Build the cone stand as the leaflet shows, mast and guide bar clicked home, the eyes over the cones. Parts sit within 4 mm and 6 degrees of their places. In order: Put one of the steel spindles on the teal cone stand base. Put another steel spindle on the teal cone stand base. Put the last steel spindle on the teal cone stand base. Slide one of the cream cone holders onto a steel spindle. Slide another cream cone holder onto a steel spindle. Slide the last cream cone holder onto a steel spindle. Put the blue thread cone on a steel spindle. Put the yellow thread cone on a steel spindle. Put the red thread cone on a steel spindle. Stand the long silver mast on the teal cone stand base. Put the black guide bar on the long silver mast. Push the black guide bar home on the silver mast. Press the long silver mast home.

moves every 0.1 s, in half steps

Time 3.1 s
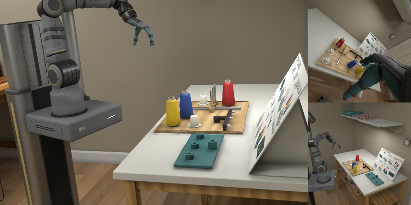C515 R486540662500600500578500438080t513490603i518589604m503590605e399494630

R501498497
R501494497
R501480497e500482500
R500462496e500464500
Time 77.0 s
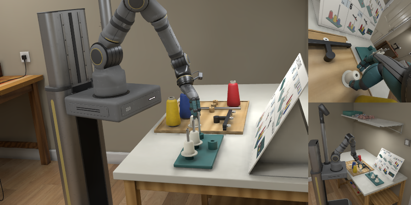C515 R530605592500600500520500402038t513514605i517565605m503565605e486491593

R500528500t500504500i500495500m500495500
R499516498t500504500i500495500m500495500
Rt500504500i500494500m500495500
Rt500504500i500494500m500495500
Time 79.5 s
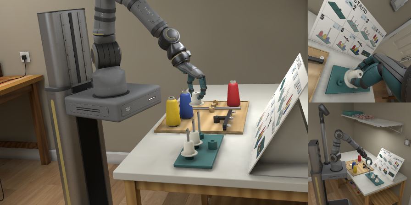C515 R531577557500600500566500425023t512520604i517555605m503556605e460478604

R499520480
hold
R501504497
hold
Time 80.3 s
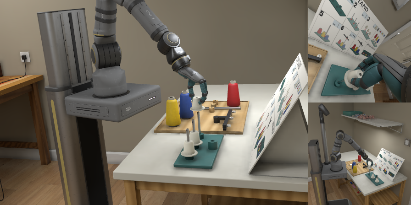C515 R531579555501600500567499426023t512520604i517555605m503556605e461479600

R504514500
R502518499
R502522499
R500528500
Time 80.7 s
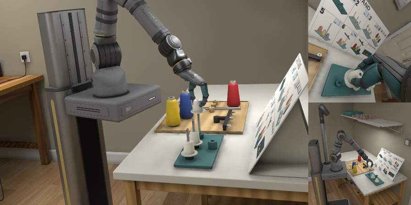C515 R531582555500600498567499426023t512520604i517555605m503556605e463480598

R500540500
R499554498e517522449
R499564498
R502568499
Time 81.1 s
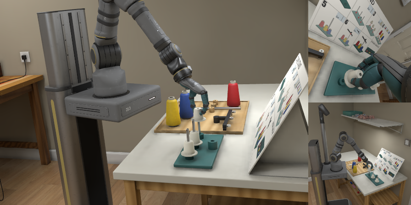C515 R531590555499600498567499426023t512520604i517555605m503556605e466483591

R502562499
R502554499
R500540500t502519494
R500528500
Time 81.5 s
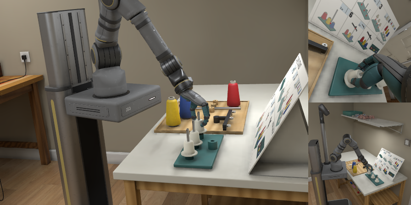C515 R531599555500600498567499426023t512520604i517555605m503556605e469488582

R500516500
hold
hold
hold
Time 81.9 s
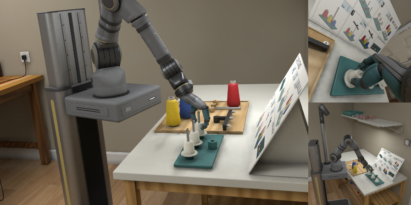C515 R531602555500600498567499426023t513520604i517555605m503556605e469490580

hold
R499498498t501510498i500494499m500496499
Rt500499500i500499500m500499500
R499496498i500501500m500501500
R500496500t500499500i500501500m500502500
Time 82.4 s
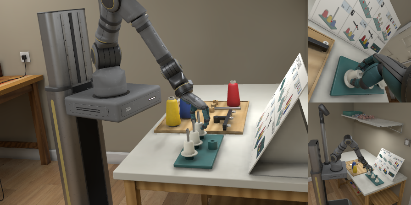C515 R531602555500600498567499426026t513518604i517556606m503557606e469490580

R500488500t500499500i500502500m500503500
R500478500t500498500i500503500m500503500
R500456500t500493500i500510500m500508500
R499434498t500488500i500515500m500513500
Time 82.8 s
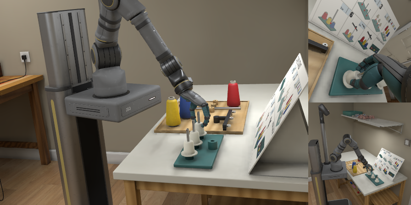C515 R531600555500600498567499426030t512517604i517558606m503560606e468487583

R500426500t500485500i500517500m500516500
R501426506t500490500
R499430525500502500500
R496428546500504500500
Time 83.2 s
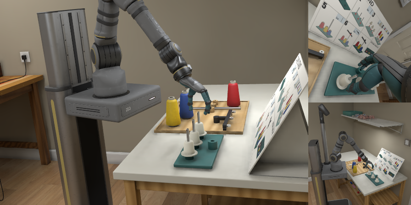C515 R531588555500600498567499426060t512503605i517576606m503576606e464481596

R493430572500512500500
R491432594500520500500m501500500
R488442611502530499500
R484454622503534501500
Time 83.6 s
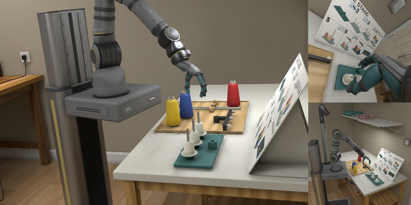C515 R530575570500600497560498420062t512502604i517576606m503577606e457477613

R485468628504538500500
R486480630504538500500
R484494631504540500500
R486506630503540501500
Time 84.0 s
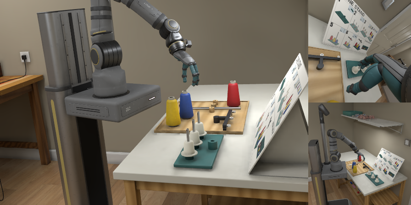C515 R527570592500600499541499409062t512502604i517576606m504577606e451477623

R486520625503538501500
R489532617502532499500
R491540598502524499500
R493544577502514499500
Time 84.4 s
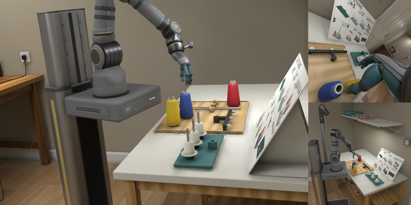C515 R525575612500600499523499403062t512502604i517576606m504577606e460477615

R495540549
R498532528
R499518512
hold
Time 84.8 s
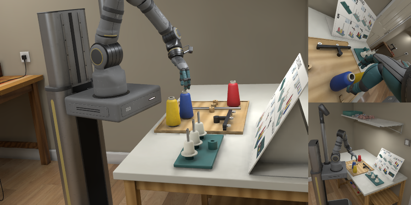C515 R525581619500600500520500402062t512502604i517576606m504577606e471480608

hold
hold
R501512497t500503500i500499500m500497500
R502526499501502502500t500505500i500497500m500495500
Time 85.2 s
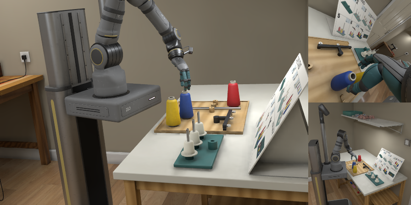C515 R525582619500600500520500402060t512503604i517576606m504576606e472481608

R502548499
R502562499t500505500i500497500m500495500
R499560498t500504500i501497500m500495500
R499546498t500504500m500495500
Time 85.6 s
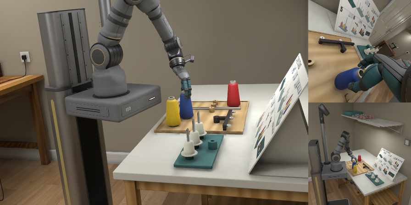C515 R525591619499600500520500402050t513508605i518572606m504569606e482485605

R499526498t500504500i500497500m500495500
Rt500504500i500496500m500494500
Rt500504500m500494500
Rt500504500i500496500m500500499
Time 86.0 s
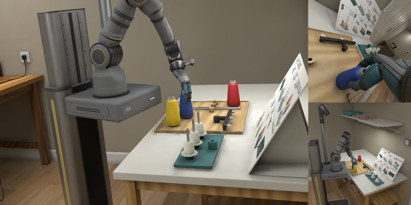C515 R525593619500600500520500402042t513512605i518569606m504565606e485487604

Rt500499500i500495500
Ri500495500
Ri500495500
Rt500504499i500497499m500499500
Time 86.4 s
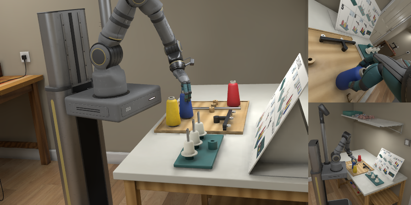C515 R525593619500600500520500402042t513510605i518564606m504566605e485487604

R499494498t501513499i500493499m500497500
R500484496t501521496i500488497m500494499
R504468485t502522496i499486497m500493499
R505452466t502522495i499484496m500491498
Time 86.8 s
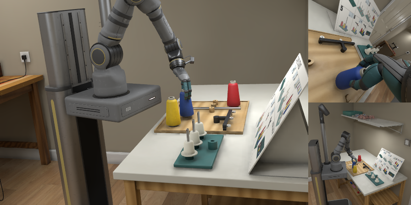C515 R525590618500600500520500402037t513514604i518563605m504565605e482486604

R511438441e421462508
R513428418500498500500e401458525
R513424400500496500500e392462549
R512424389499494498500
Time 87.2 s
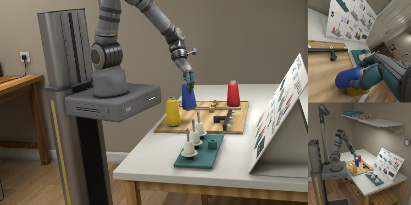C515 R527579605499600501521501402037t513514604i518563605m503564605e467479608

R509428384499494498500
R508432380499492498500
R504436377500492500500
R502440374498492501500
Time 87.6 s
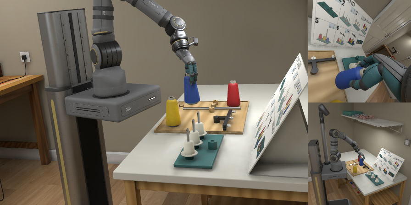C515 R528568585500600501525501403037t513514604i518563605m503564605e455477619

R499446371498492501500
R496450370497490499500
R492456370499490498500
R488462368498492501500
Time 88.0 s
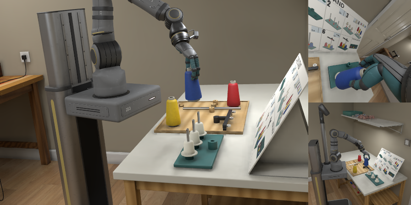C515 R528560563500600501530501405037t513514604i518563605m503564605e454477619

R485468367498492501500
R483474366498492501500
R478482366499492498500
R475490365499492498500
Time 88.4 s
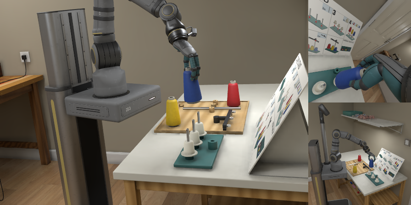C515 R525556541500600501534501406037t513514604i518563605m503564605e457477610

R472502367500492500500
R470514372498494501500
R469528388498494501500
R473540410
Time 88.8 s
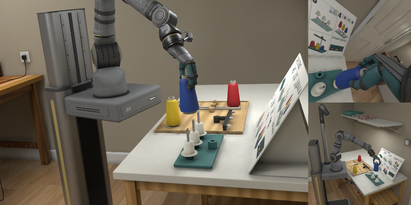C515 R521558522500600500537500407037t513514604i518563605m503564605e459479598

R479542439
R489538465
R495526485
hold
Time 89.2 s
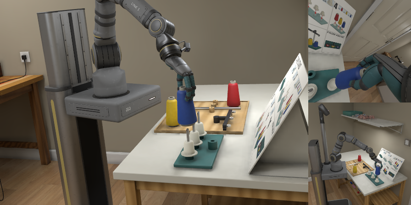C515 R518565514500600500538500408037t513514604i518563605m503564605e460482591

hold
R500500500
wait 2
R502502499499500503500
R504504500498500505500t501522495i499485497
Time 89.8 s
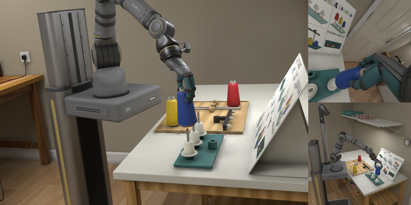C515 R518565514500600500538500408037t513514604i518563605m503564605e461482591

R506512499497500508500
R506518499495500509500
R503528501
R500538500
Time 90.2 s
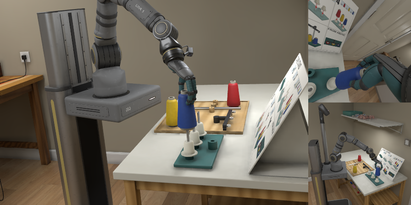C515 R519567514496600498538500408037t512514604i518563605m503564605e463483590

R500550500
R500558500e517514476
R500564500
R500564500
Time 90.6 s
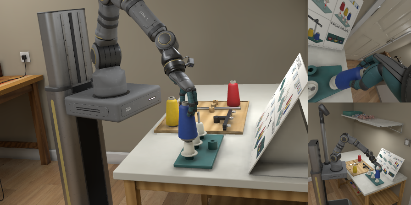C515 R519577514495600498538500407037t512514604i518563605m503564605e466485586

R500556500
R500544500
R500532500
R500522500
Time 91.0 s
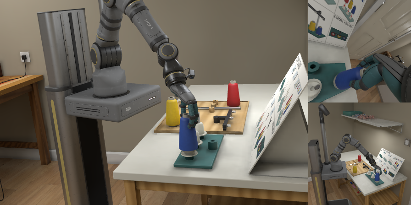C515 R519585514495600498538500408037t512514604i518563605m503564605e470487584

hold
hold
R499500498
hold
hold
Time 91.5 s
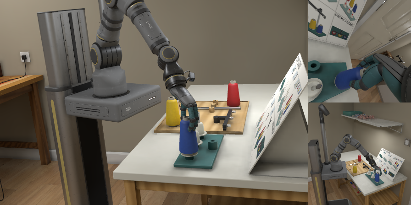C515 R519587514495600498538500408037t512514604i518563605m503564605e471488584

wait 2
Rt501517497i500489498m500494498
R500498500t500506499i500496499m500498499
Rt500499500i500501500m500501500
R500494500t500499500i500501500m500501500
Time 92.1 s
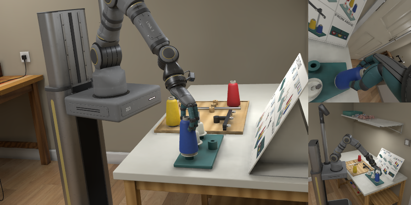C515 R519587514495600498538500408040t512512604i518564605m503565605e471488584

R500486500t500499500i500502500m500502500
R500474500t500498500i500502500m500503500
R500450500t500495500i500506500m500506500
R498426505t500490500i500511500m500510500
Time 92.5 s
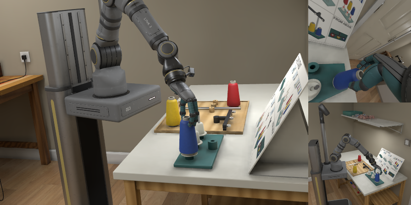C515 R519582514495600498538500407047t512509605i518568605m503569605e469487585

R497416530500504500500i500510500
R493420562502510499500
R492438596502524499500
R488456615502536499500
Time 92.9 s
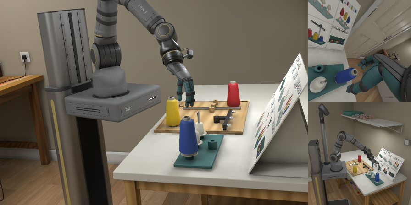C515 R518569525495600498531500405061t512502605i518576605m503576605e463481595

R487472622501546497500
R486484621501550497500
R488492615501550497500
R489498613502550499500
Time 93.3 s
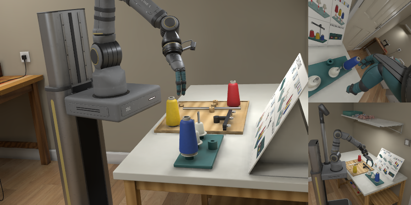C515 R515566545497600500503500400062t512502605i518576605m503576605e459477608

R487500609502550499500
R487504609501552497500
R487506609499552498500
R488510611499552498500
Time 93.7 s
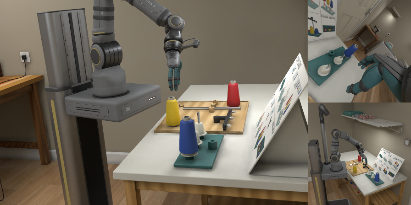C515 R514567562498600500478500402062t512502605i518576605m503576605e457477613

R489514613499550498500
R489520617501550497500
R488528620502550499500
R487538622500546500500
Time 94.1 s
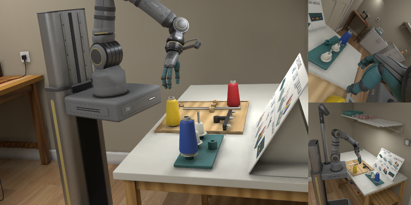C515 R511570584500600500448500415062t512502605i518576605m503576605e459477613

R488550606500534500500
R491556585500520500500
R495552554
R498540528
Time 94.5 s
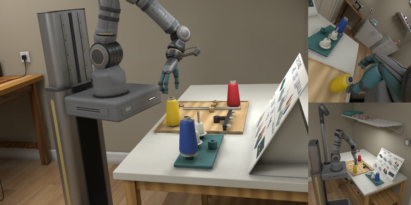C515 R510578597500600499439500421062t512502605i518576605m503576605e466479610

R498524510502502499500
hold
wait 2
R501500497
hold
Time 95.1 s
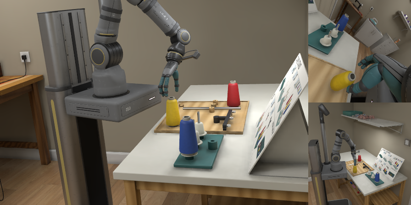C515 R510581598500600500438500422062t512502605i518576605m503576605e469479609

hold
hold
R502510499t501503500i500498500m500497500e513506485
R501524497t501505500i500495500m500495500e524512477
R501546497m500495500e541518471
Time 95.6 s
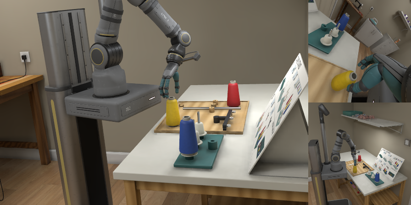C515 R510583598500600500438500422056t513505605i518573605m503573605e470480607

R501560497t500505500i500495500m500495500e551524472
R499556498t500505500i500495500m500495500
R499542498i500495500m500495500
R499524498500500500500t500504500i500495500m500495500
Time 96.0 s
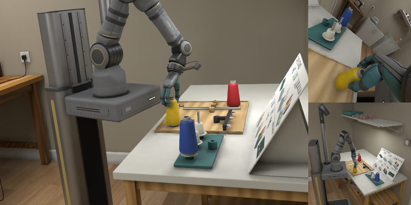C515 R510592598500600500438500422045t513509605i518568605m503568605e478484603

Rt500504500i500495500m500495500
Rt500504500i500495500m500495500
Rt500504500i500495500m500495500
Rt500501500i500499500m501500500
Rt500509499i500495499m500498499
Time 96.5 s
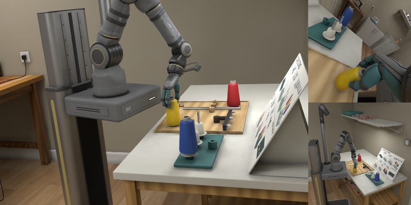C515 R510593598500600500438500422040t513511605i518563606m504564605e479484603

Rt501518497i499490498m500496499
Rt501523495i499487497m500493498
R499494498i499487497
R501482497t502523495i499485496m500491498
